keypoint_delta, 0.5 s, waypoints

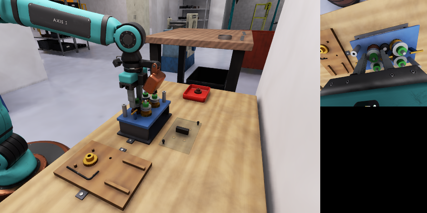R -89 293 552, 0 100 0, 42 0 91, 39. Camera 412, 0 49 87, 100 0 0

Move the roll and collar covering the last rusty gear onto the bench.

R512449521503500504499500496
